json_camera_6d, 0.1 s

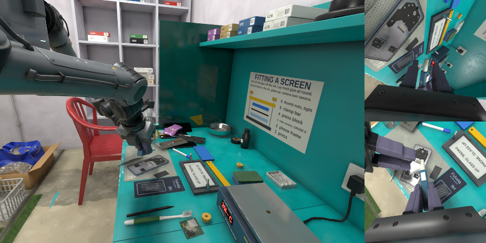R -128 93 661, 9 67 73, 97 12 -22, 17. L -141 85 751, 72 67 -19, 65 -74 -16, 32. Base. Camera 1185, 4 -95 -31
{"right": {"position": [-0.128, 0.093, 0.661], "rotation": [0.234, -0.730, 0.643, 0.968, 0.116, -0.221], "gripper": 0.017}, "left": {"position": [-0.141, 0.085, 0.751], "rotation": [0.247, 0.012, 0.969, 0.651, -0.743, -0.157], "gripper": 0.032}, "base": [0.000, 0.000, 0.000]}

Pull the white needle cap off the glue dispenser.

{"right": {"position": [-0.128, 0.093, 0.662], "rotation": [0.234, -0.730, 0.642, 0.968, 0.116, -0.221], "gripper": 0.000}, "left": {"position": [-0.122, 0.100, 0.740], "rotation": [0.217, 0.046, 0.975, 0.659, -0.744, -0.112], "gripper": 0.032}, "base": [0.000, 0.000, 0.000]}
